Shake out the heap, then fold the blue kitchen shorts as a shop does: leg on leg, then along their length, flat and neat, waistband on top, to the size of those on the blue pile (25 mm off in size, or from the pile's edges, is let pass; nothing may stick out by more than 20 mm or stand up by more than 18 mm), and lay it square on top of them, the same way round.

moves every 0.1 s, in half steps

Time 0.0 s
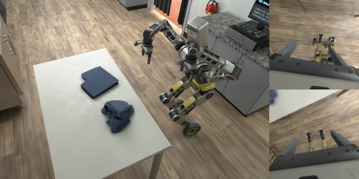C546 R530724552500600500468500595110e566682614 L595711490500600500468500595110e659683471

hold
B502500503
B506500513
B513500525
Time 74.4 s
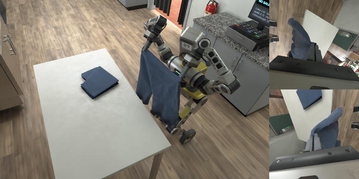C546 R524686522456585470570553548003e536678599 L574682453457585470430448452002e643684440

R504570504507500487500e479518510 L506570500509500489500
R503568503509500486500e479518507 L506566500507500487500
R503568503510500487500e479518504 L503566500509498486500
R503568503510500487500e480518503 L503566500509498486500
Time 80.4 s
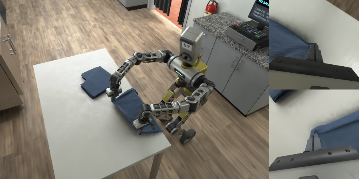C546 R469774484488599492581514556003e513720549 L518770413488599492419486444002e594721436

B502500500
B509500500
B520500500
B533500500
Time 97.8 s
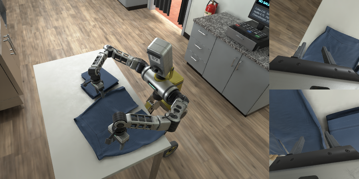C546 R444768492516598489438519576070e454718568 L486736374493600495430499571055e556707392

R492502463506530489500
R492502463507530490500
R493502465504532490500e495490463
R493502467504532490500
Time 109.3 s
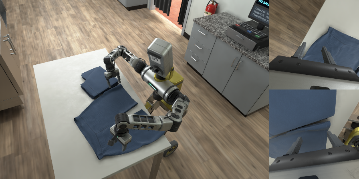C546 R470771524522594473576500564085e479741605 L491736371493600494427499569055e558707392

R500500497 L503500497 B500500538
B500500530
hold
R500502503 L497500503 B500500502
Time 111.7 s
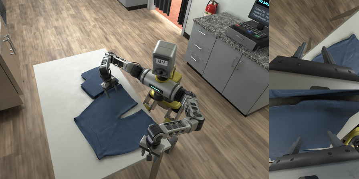C546 R468771498528594480557500582085e456741579 L529736357494600493412498547055e589707395

B500500517
B500500516
B500500515
B500500514
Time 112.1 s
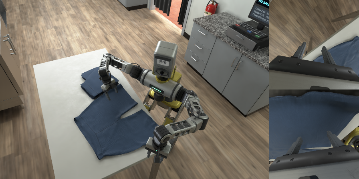C546 R469771494529594482553500585085e452741573 L536736355495600493410498543055e595707396

B500500514
B500500513
B500500511
B500500510
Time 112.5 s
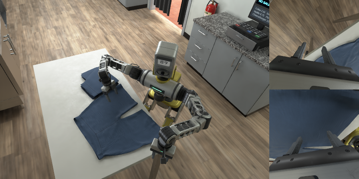C546 R470771490530594483550500587085e450741569 L542736354495600492408498540055e599707397

B500500509
B500500507
B500500506
B500500505
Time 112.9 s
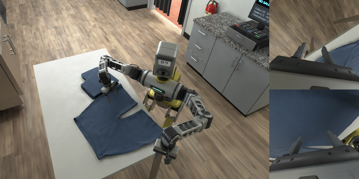C546 R470771488530594483548500588085e448741566 L545736354495600492407498538055e602707398

B500500503
hold
hold
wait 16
R499496493500498503460 L503502511500502500483
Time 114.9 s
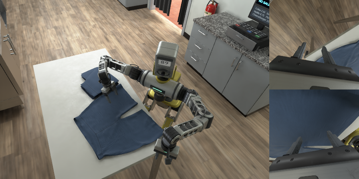C546 R470771488530594483548500588085e448741565 L546736354495600492407499537055e602707399

R497492483500494503460 L504504524500504500500
R496486473500490506460 L508506537501508499500
R495482463499488507489 L511508551501510499500
R493478450498484510500 L515512567501514499500
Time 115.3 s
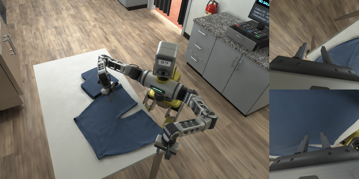C546 R469768482528595485542502591038e444735559 L547738362496600492409499542038e609708398

R492476441500480511500 L516516577504516499500
R491478433498478513500 L517518581506518497500
R491480431498478513500 L516518582503520497500
R492482429498478513500e494444425 L515520578503518497500
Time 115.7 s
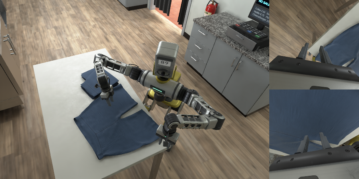C546 R467763468521597489526506596038e440722543 L551741379496600494416500554038e619710399

R492484429497478514500e499448425 L513522574503518497500e528502506
R492486429498478516500e504456426 L513522568503520497500
R494488428498478513500 L513520565506520497500
R495492426498478513500 L511522560506518497500
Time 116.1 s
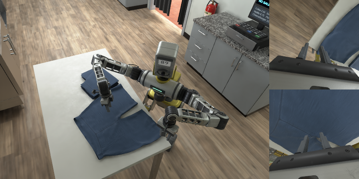C546 R466760452513599491508508599038e441712526 L554746394498600497425500566038e625711400

R495494426497476514500 L508524554503518497500
R495496424497476514500 L508524548503518497500
R495496424498478513500 L508524543503518497500
R495498424498478513500e526482427 L504524535503518497500
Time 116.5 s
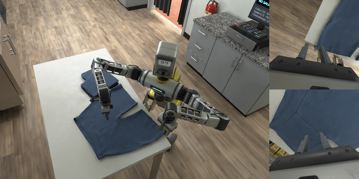C546 R465759435504600492489509599038e444708509 L556751405500600499435501576038e626713399

R497500422497478514500 L502524531503514500500
R498502421497478514500 L503526525503508500500
R498506421498478513500 L501528524e501502499
R498512421500478514500 L500530523
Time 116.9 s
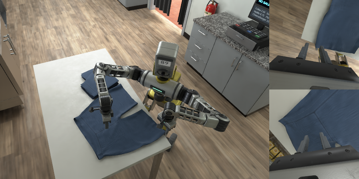C546 R464760417496599491472508596038e451706493 L556757411500600500440500580038e626714399

R500516419498478516500 L500528520
R501520415497478514500 L501530518
R501522415498478513500 L500532517500500500500
R501524418498478513500 L500532514
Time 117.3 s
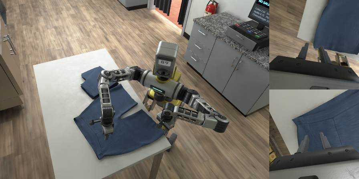C546 R464763401488599489457505590038e461710477 L556763415500600500440500580038e626716398

R501526421497478514500 L501530510
R501524429497482511500 L501526507
R502520442497486508500 L500522503
R500514458499490507500 L500516503
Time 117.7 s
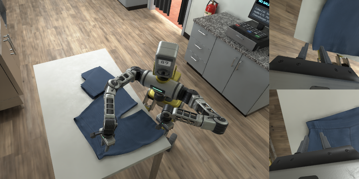C546 R465769384481597486443501582038e473717464 L556770417500600500440500580038e626718397

R499508473500492506500 L500510500
R499506487 L500506500
R500502497
R500500500
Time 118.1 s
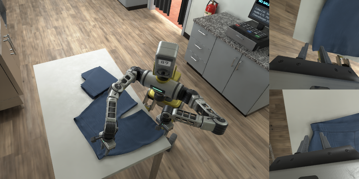C546 R465770380479597485440499580038e478720460 L557772417500600500440500580038e626719397

hold
hold
R499504499 L500502500
R496510499 L501508501
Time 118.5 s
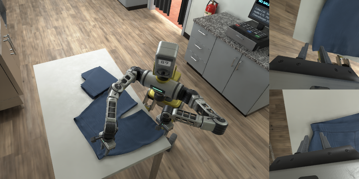C546 R464771380479597485440500580038e478720460 L557772418500600500440500580038e626719397

R494516497 L501516501
R493520499 L501520504e500502500
R493522496 L503522506e500502500
R493524496 L503522506
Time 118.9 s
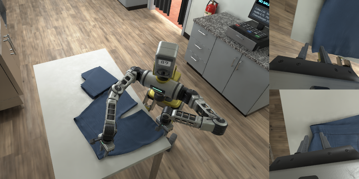C546 R463775379479597485440500580038e478723460 L557776418500600500440500580038e626720397

R493526496 L503522503
R490524496 L503522503
R492522497 L503522503
R493522496 L503522503
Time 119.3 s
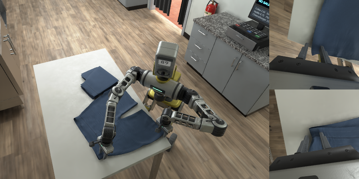C546 R461781378479597485440500580038e478726459 L558781419500600500440500580038e626722396

R494516497 L503516503
R497512497 L501510501
hold
L500502500
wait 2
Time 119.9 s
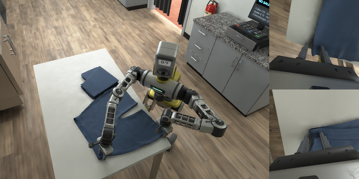C546 R460783378479597485440499580038e479728458 L558783419500600500440500580038e626724396

R500502500500500500462 L500502500500500500462
hold
hold
L500502500
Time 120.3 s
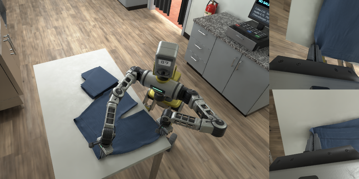C546 R460782378479597485440499580003e479728458 L558783420500600500440500580002e626724396

hold
hold
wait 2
R500502497497500500500 L501500499
R503500494 L503498494
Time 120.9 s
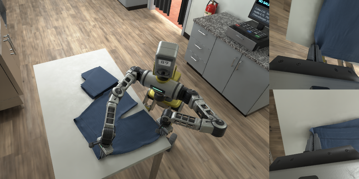C546 R461782378479596484440500580003e479728458 L558783419500600500440500580002e626724396

R507496493494500500500 L506496492
R510494490490500501500 L509494489
R510490487489502503500 L509490486
R512488483487502501500 L512488483
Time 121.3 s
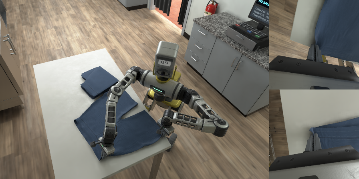C546 R463781375478595478440505580003e477726460 L560781417500600500440500580002e629724397

R513488482486500503500 L513486482
R514488483486500503500 L513486482
R514488483486500503500 L512486480
R513488482486500503500 L512488480
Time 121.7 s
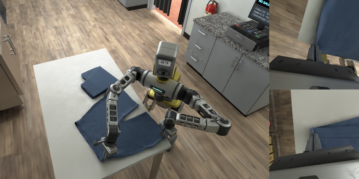C546 R466778372476591467440512579003e475723461 L562778412500600500440500580002e633724399

R513490482484502501500 L513488482500500497500
R516492479486502500500 L514488480501500496500
R516492479487502498500 L516488479503500497500
R517492478489502500500 L517490478503500497500
